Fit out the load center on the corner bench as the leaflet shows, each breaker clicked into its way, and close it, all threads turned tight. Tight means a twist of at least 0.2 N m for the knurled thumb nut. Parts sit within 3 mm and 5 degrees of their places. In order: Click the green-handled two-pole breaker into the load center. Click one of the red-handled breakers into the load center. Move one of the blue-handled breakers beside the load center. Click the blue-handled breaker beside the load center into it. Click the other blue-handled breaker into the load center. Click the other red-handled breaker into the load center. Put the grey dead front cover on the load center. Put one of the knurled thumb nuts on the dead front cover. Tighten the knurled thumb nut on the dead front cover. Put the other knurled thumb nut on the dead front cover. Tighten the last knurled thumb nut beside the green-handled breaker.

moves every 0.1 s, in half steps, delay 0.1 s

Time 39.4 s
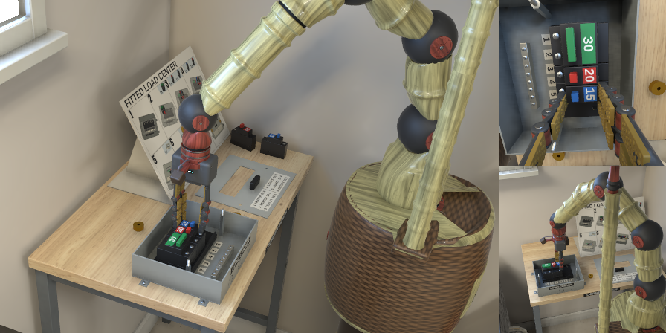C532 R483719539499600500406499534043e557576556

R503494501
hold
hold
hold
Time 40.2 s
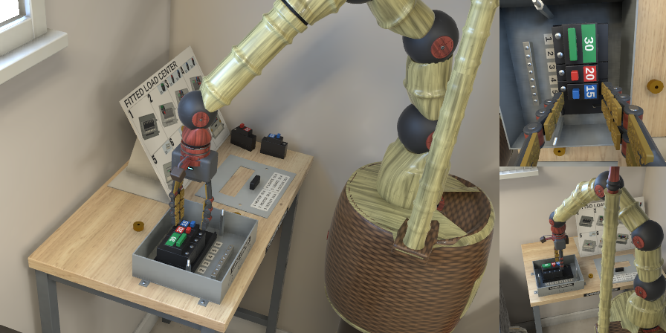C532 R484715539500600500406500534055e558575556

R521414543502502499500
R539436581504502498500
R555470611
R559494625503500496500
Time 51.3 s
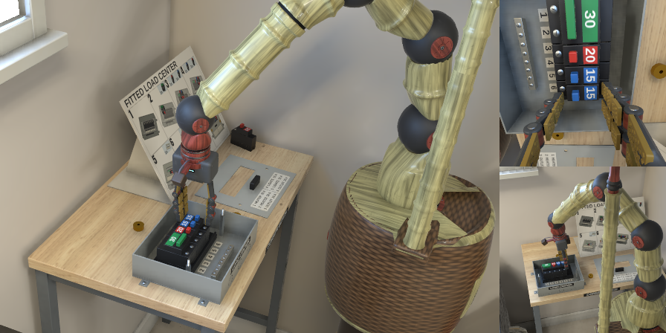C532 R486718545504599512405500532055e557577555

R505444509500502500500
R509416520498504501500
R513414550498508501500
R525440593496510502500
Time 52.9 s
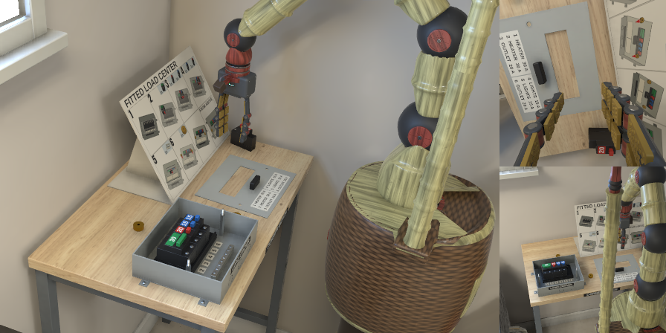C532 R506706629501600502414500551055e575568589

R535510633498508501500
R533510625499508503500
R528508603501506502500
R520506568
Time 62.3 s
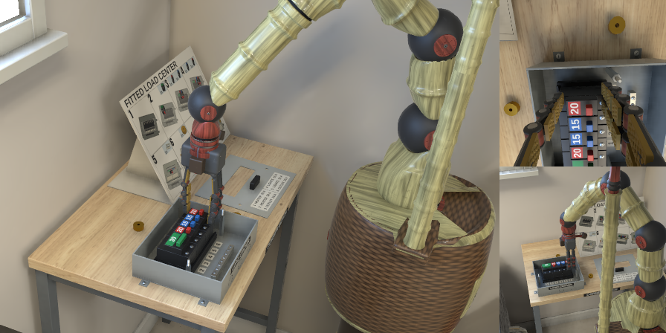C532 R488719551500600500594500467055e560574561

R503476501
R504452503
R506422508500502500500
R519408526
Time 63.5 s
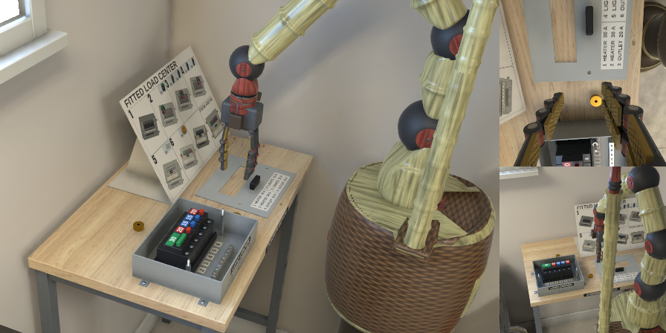C532 R510709587500600499593500463055e581564574

R565542601
R555534586
R541524560
R526514536
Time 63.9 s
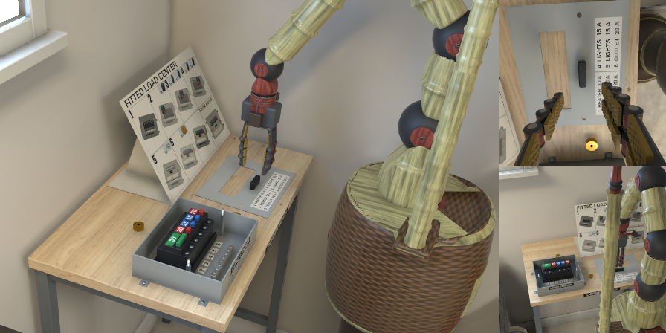C532 R522717607499600499592500462055e582566582

hold
hold
R503498501
hold
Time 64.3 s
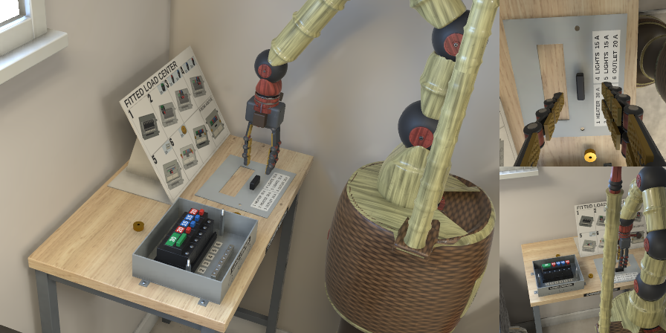C532 R524718609500600500593500462055e582567584

hold
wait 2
R502498504
hold
hold
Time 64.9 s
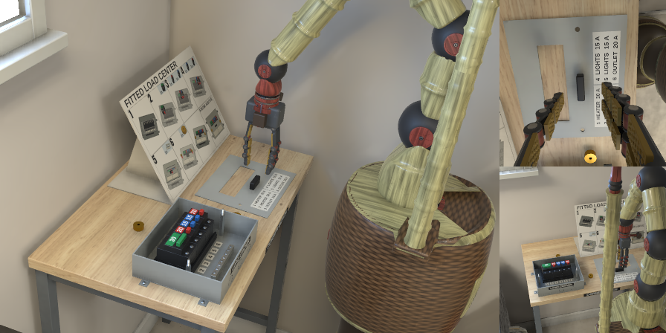C532 R524719610500600500592500462055e582567584

hold
R502512499500500500480
R500528500
R498548501
R498556501
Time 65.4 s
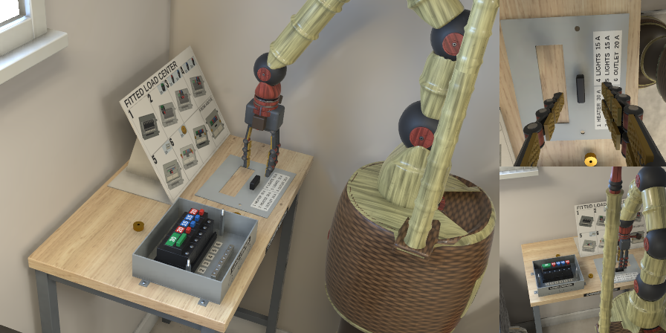C532 R524722610500600500592500462055e579568585

R502550499500498500500
R503532501
R504512500
R506504499
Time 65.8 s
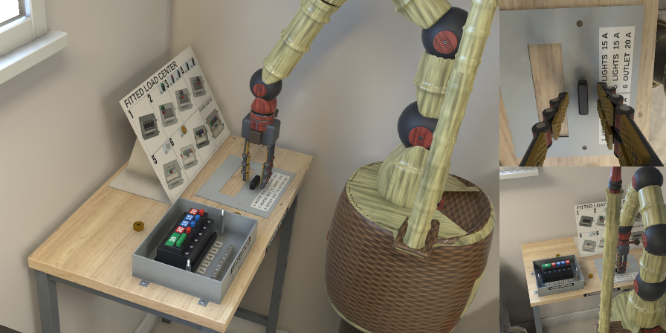C532 R523732610500600500593500463037e572573588

hold
hold
R501496502500500500465
R501496502
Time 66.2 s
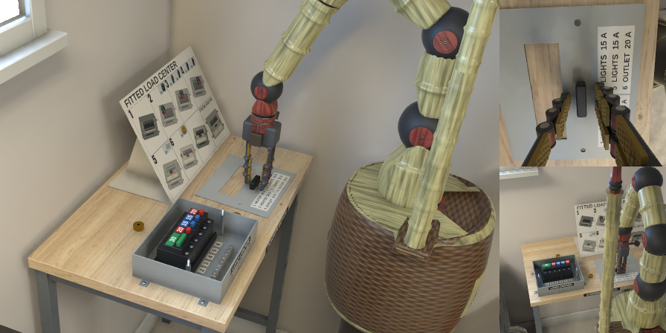C532 R523733610500600500593500463035e572574588

R501496502
hold
hold
hold
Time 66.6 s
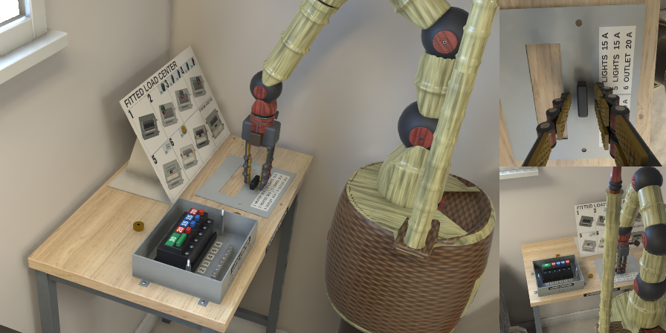C532 R523733610500600500593500463031e571574588

hold
hold
hold
hold
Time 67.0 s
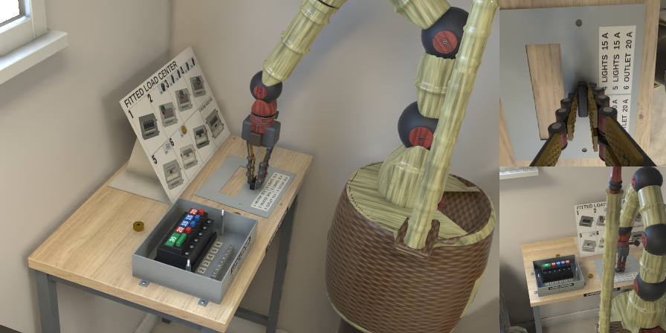C532 R523733610500600500593500463014e571574588

hold
hold
R503494501
R503482501
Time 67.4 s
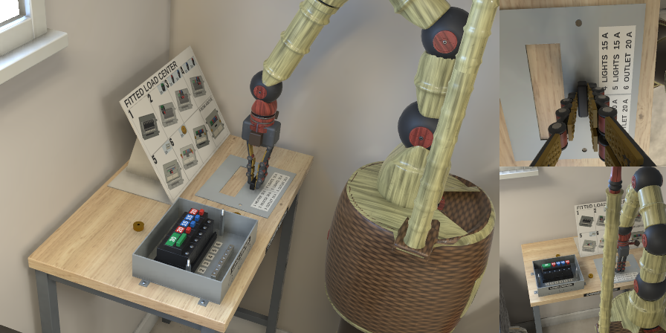C532 R523733610500600500593500463013e572574588

R500462500
R498426492
R494398480
R483392450
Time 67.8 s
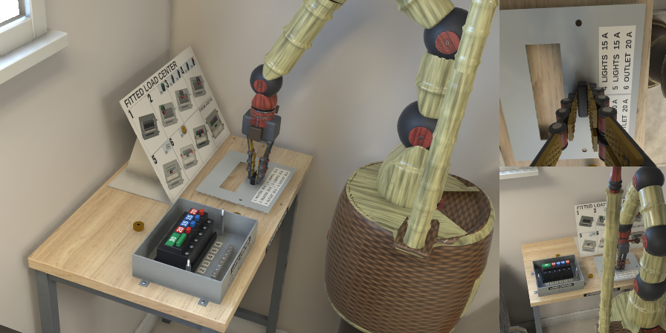C532 R523726609501600500593499463013e576570586

R472408417500498500500
R461440392
R454468379498498501500
R452488371
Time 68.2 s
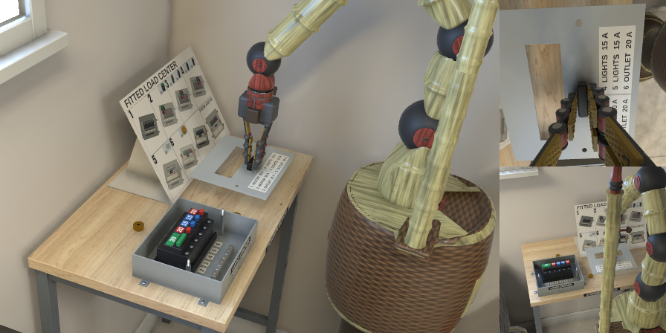C532 R518708594501600501593500463013e586563576

R454494371496498502500
R457496371
R457494371496498502500
R456494370498498501500
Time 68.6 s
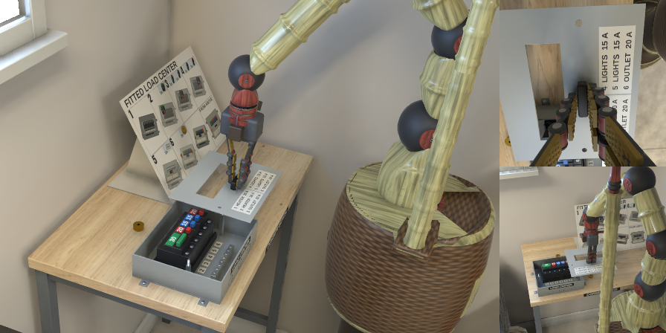C532 R508707568501600501593500464013e581564568

R454494371
R456494379
R462496391496498502500
R474496421
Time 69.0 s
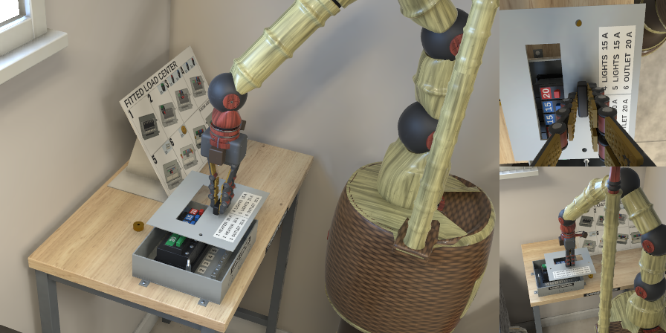C532 R498707542501600501594500465013e572567558

R485494451
R495492478
hold
hold
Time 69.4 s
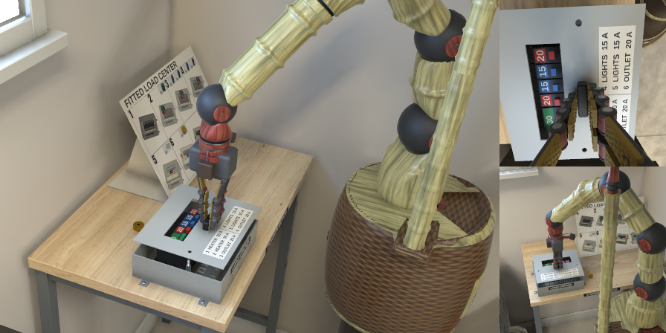C532 R494707530501600500594500466013e569569554

hold
R500498500
R501502502501498502500
R501504502
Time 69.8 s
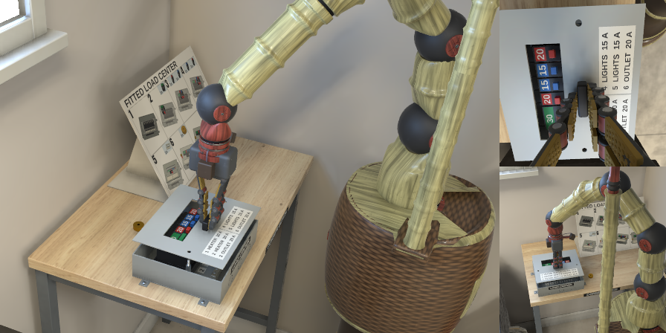C532 R494707530500600500594500466013e569569554

R504506503
R503506501
R503506501
R503506501
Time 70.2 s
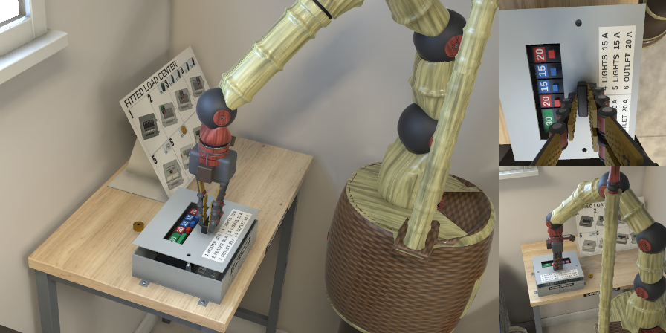C532 R494710530500600500594500466013e568570553

R504506503
R504506503
R503506501
R503506501
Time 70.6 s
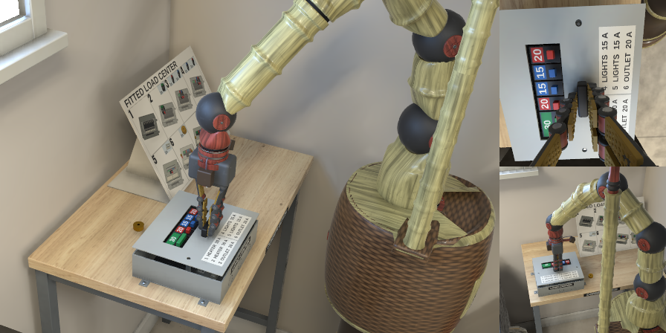C532 R494712530500600500594500466013e566571553

R503506501
R503504501
R503504501
R503502501
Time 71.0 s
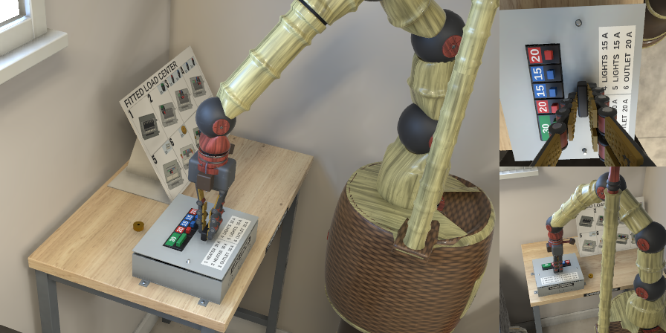C532 R494715530500600500594500466013e565572552

R503502501
R503500501
hold
hold
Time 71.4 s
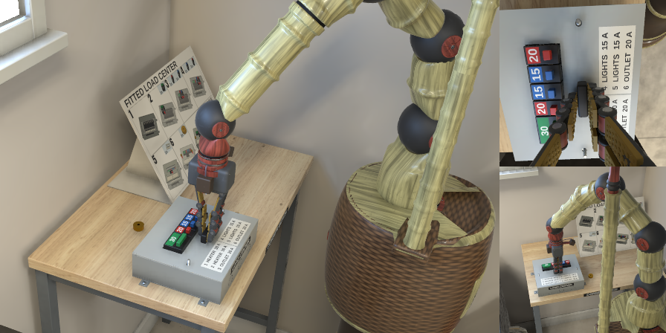C532 R494716530500600500594500466013e564573552

R503500501500500500510
R503500501500500500508
hold
hold
hold
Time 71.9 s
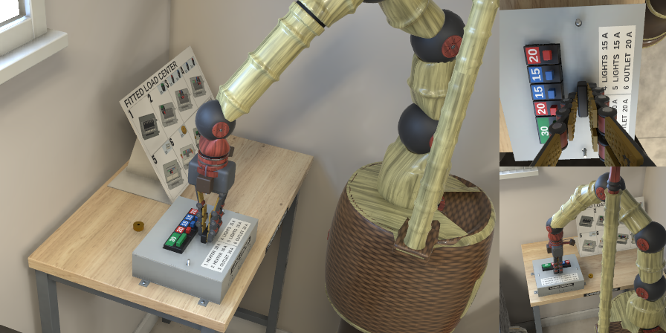C532 R494716530500600500594500466013e564573552

hold
R503490501
R504476503
R504464503
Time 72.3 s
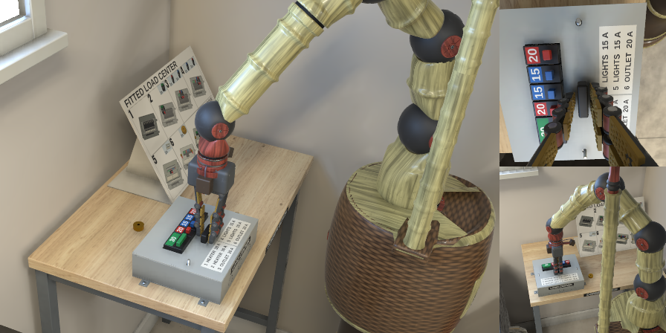C532 R493717530500600500594500466021e564573552

R505458502
R504464500
R502476499
hold
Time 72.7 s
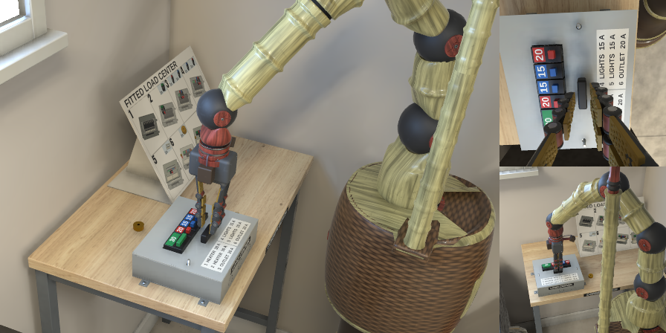C532 R494709530500600500594500466021e568570553

hold
hold
R508496514500492500521
R515496528500480500500
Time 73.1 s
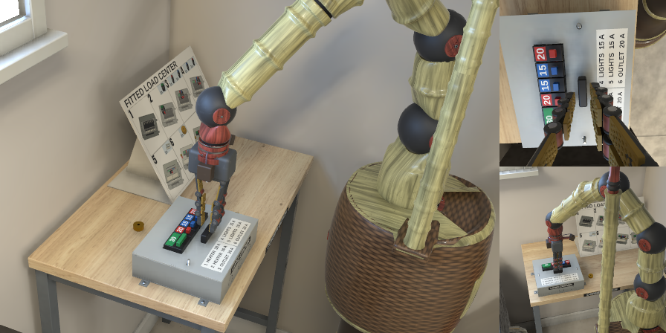C532 R494709530500600500594500466021e568570553

R525496552500462500500
R535496574500448500500
R544496596500432500500
R548498608500422500500
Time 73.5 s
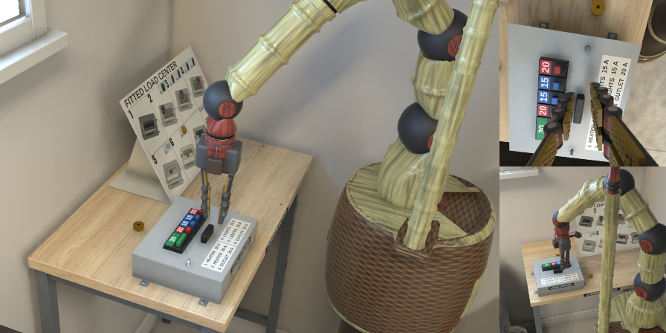C532 R498709539500600500600500490025e572568558

R550506611501414502500
R550518607501410502500
R542532587502414499500
R528544562502424499500
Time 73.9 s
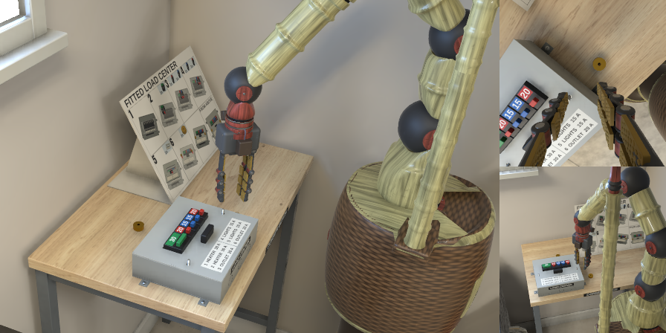C532 R507711561499600499588501547042e579565566

R516542534502446499500
R510532515503466501500
R505514504503484501500
hold
